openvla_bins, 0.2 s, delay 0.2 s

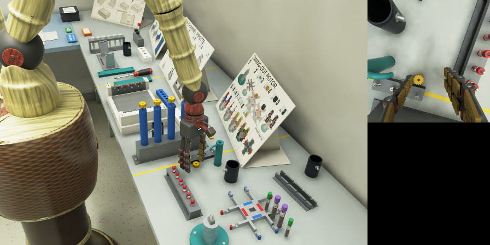R 34 138 1247, 0 85 53, -74 36 -57, 66. Base. Camera 886, 3 -81 -59

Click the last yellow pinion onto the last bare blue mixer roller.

129 127 134 136 135 136 128 128 128 128
